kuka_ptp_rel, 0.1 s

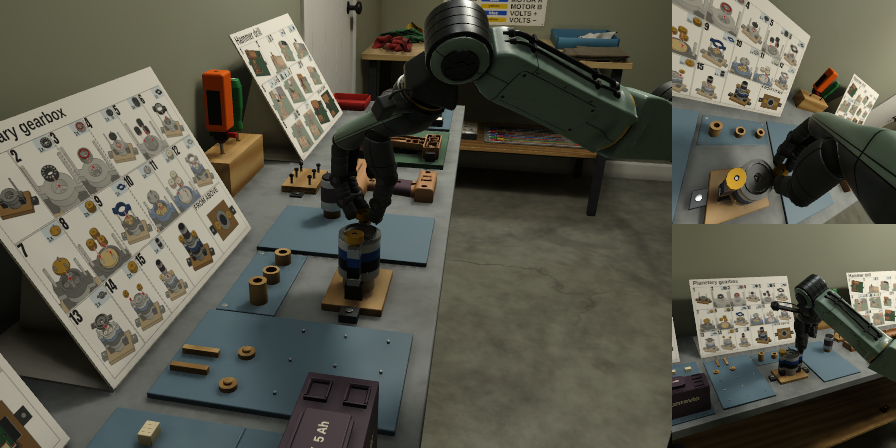R joints -1 6 110 -33 -96 54, 555 -93 105, 0 0 -100, 46 -89 0, 12, tips 16 39 147, 31 70 149, 8 72 150, -13 51 67. Torso joints 766. Camera 753 659 437, -19 -89 -42, -98 21 0

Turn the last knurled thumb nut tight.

PTP_REL {A1 0.03, A2 0.03, A3 -0.06, A4 0.02, A5 0.02, A6 -0.01}
GRIP(11.2)
SET_thumb({thumb_x -2.6, thumb_y -7.6, thumb_z 2.1})
SET_index({index_x 0.8, index_y 4.1, index_z 1.0})
SET_middle({middle_x 0.4, middle_y 4.6, middle_z 1.6})
